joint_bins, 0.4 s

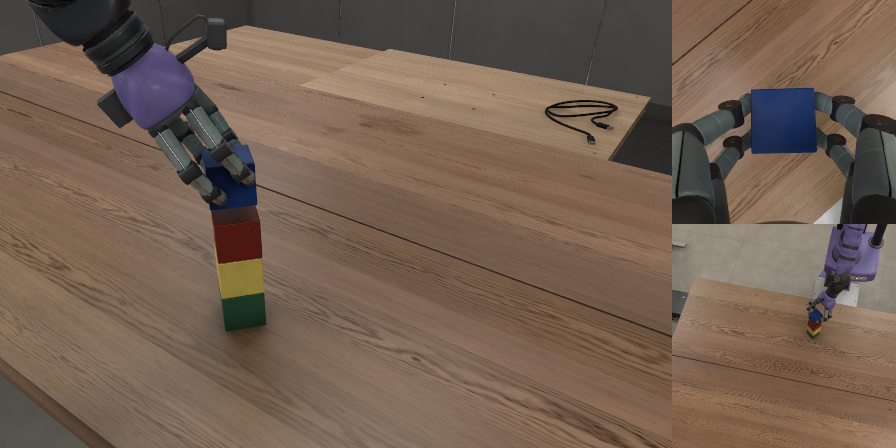R joints -2 13 -5 128 127 -22 -6, 519 -96 206, 41 -33 -85, -63 -77 0, 45, tips 18 -31 146, 18 30 146, -18 30 146, -18 -31 146. Torso joints 489. Camera 129 -508 480, 70 48 -52, 57 -82 1

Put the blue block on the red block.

128 128 128 128 127 128 129 61 128 128 128 128 128 128 128 128 128 128 128 128 128
